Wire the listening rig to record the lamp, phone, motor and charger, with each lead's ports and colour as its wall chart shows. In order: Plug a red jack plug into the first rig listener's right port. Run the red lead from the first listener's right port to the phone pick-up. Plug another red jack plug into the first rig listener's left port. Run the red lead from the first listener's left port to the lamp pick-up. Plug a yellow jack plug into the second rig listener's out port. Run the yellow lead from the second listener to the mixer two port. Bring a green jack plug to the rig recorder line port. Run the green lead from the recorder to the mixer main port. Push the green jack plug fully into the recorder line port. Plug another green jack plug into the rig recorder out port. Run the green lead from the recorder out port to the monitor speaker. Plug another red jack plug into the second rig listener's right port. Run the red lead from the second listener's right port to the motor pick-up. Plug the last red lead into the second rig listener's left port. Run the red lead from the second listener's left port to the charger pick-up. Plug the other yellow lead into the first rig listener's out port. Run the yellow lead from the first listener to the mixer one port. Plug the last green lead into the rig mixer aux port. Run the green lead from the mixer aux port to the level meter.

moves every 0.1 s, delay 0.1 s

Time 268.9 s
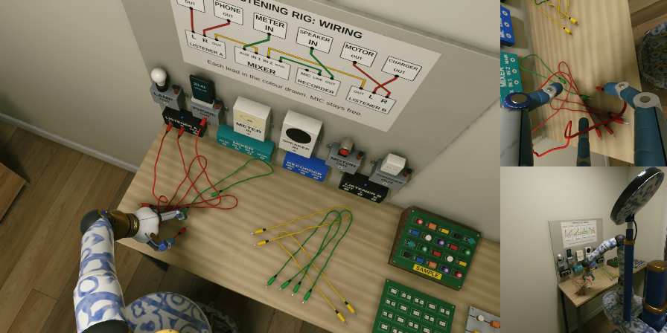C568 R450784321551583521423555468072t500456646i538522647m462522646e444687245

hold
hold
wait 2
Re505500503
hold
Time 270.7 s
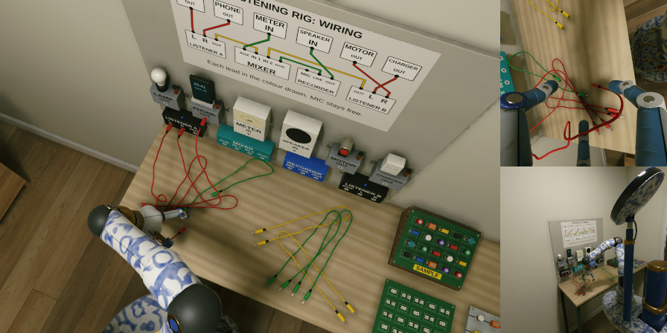C568 R449784321540590517417544466090t500446647i546526647m454526647e478696260

R500501502494500515500
R500501502494500516500
R500501502493500516500
R499502502493500516500
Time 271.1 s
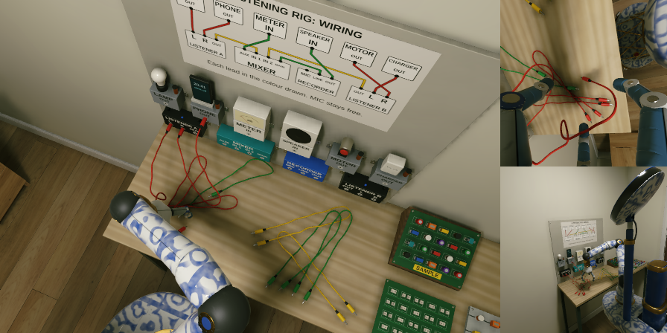C568 R448785322517598507409519463100t500442647i550529647m450529647e491703260

R499502502494500516500
R500501501494500515500e525524504
R500501501496500510500
hold
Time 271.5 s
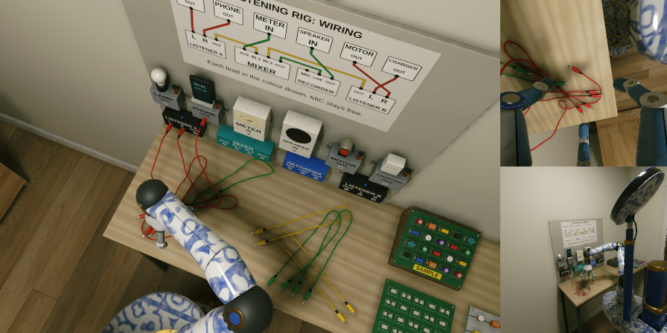C568 R447786322495600498408494462100t500442647i550529647m450529647e502713262

hold
hold
hold
hold
R499514502499501491500t500504500i498499500m502499500
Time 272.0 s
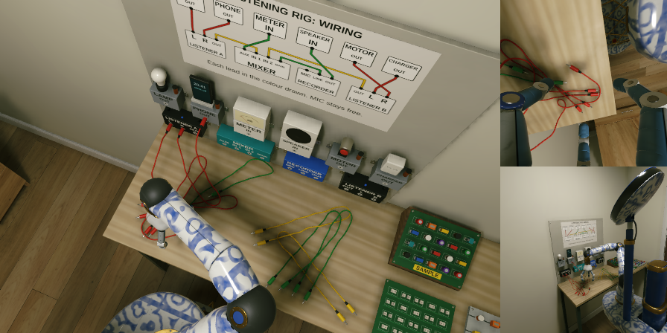C568 R447786322494600498408493462100t500442647i550529647m450529647e503714262

R498529503499502482500t500510500i494496500m507496500
R496533504504501476500t500513500i490494500m510494500
R497530502509501473500t500509500i490494499m510494499e453481525
R497530501513500473500t500506499i490494495m510494495e452487527
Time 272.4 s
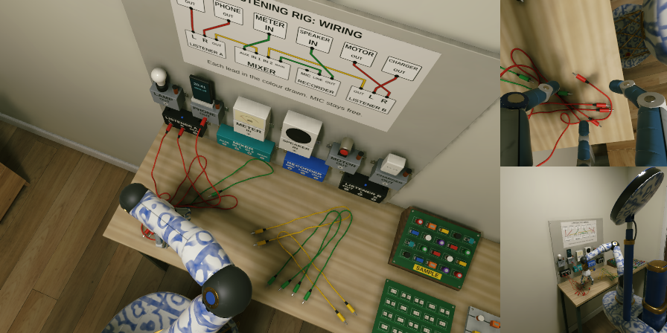C568 R447798324522598500409520464081t500453647i543525647m457525647e492708270

R497531502515499476500t500508493i490494490m510494490e454495529
R497528501513499483500t500511489i489494487m511493487
R498522500508499490500t500512488i490494491m510494491
R499512500504499495500t500510492i490494495m510494495
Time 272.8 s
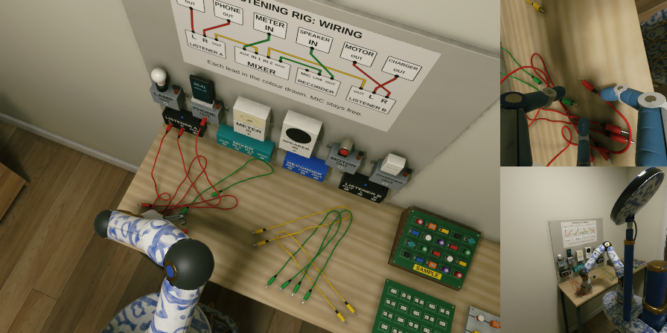C568 R447810325551585517421553470052t500464638i529517635m471516635e473706283

R499504500i491495499m509495499
Rt500504499i495497500m505497500
Rt500503500i496498500m504498500
Rt500506500
